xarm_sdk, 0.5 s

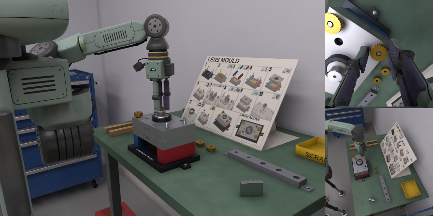R 557 94 983, 0 0 -100, 86 52 0, 34. Base. Camera 76 -605 1188, 56 79 -24, 81 -58 -4
arm.set_servo_cartesian([557.2, 94.3, 983.0, -179.8, -0.1, 121.0])
arm.set_gripper_position(242)
base.move(0.0, 0.0, 0.0)

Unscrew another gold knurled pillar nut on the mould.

arm.set_servo_cartesian([557.4, 94.1, 983.2, -179.9, -0.1, 76.7])
base.move(0.0, 0.2, 0.0)
